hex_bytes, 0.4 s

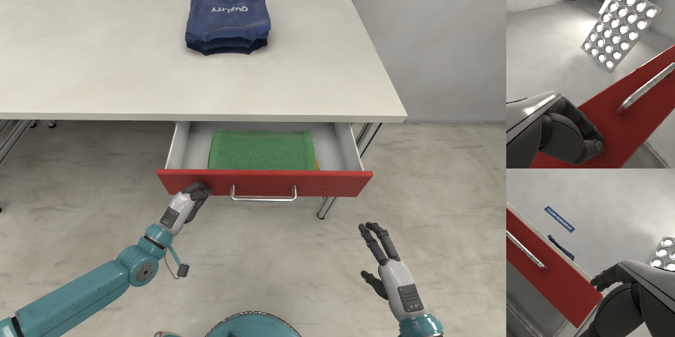R 246 539 142, -12 67 73, -11 -74 66, 96, tips 15 -12 123, 21 105 124, 4 106 125. L -124 562 300, 43 53 73, -27 85 -46, 0, tips 15 -41 124, 21 -51 126, 4 -48 123. Base. Head 0 56. Camera 1261, 0 83 56, 100 0 0

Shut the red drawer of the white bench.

800800800800800800001800800800800800800800800800753765901800800800FFF800800800800800800800800800800800800800800
